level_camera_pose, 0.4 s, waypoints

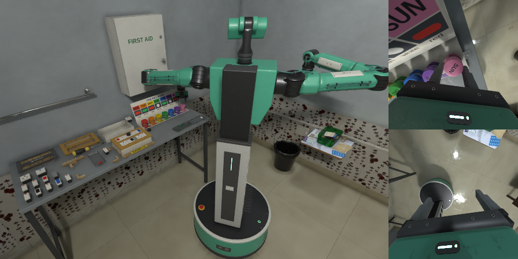R 702 530 1331, 0 100 0, 95 0 -31, 110. L -132 789 1692, 1 100 0, 99 -1 12, 47. Base. Camera 1605, -2 53 85, 100 3 0
R675633583500600500595500469110 L467697673501600500599499512047 B500500500

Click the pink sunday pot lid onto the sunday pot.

R676632582500600500595500469110 L467696673501600500599499512038
